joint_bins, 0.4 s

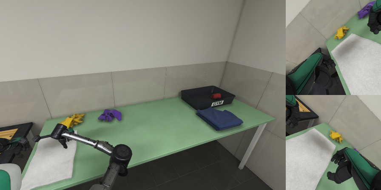R joints 95 40 -66 106 52 -85 55, 604 -98 131, 7 1 -100, 99 8 7, 36, tips 15 21 125, 21 72 126, 4 73 125, -12 73 122, -28 75 109. L joints 87 39 -57 107 48 -90 51, 604 114 133, 7 1 -100, -100 6 -7, 36, tips 15 -22 124, 21 -72 125, 4 -73 126, -13 -73 121, -28 -75 109. Torso joints 144. Base. Camera -125 -339 774, 84 -30 -45, -34 -94 1

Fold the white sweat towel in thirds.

109 131 116 131 113 143 136 97 128 128 128 128 128 128 128 128 128 128 128 128 128 128 128 106 133 120 133 114 143 135 95 128 128 128 128 128 128 128 128 128 128 128 128 128 128 128 129 128 128 128
